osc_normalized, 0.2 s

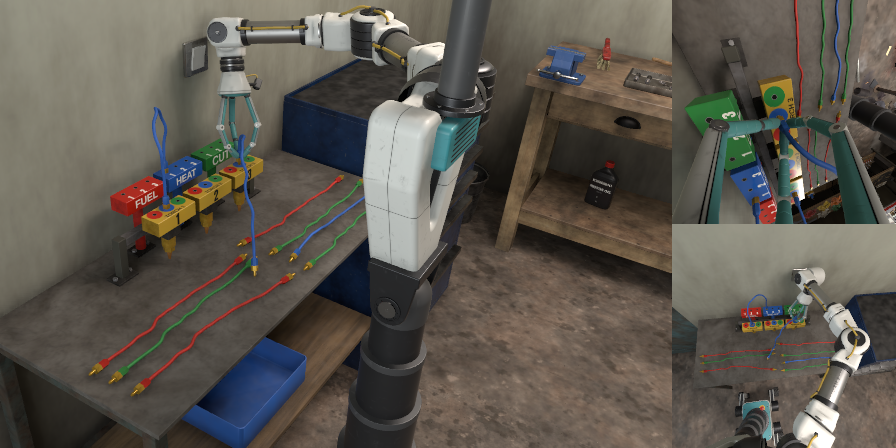R 602 -344 180, -27 23 -94, -71 61 35, 7, tips 0 -12 196, 8 5 198, -7 4 198. Base. Camera -290 876 929, 38 -76 -53, -87 -49 8

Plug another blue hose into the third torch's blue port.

[0.000, 0.000, 0.000, 0.000, 0.000, 0.000, 0.47, 0.000, -0.008, 0.004, 0.000, 0.000, 0.000, 0.000, 0.000, 0.000, 0.000, 0.000, 0.000]
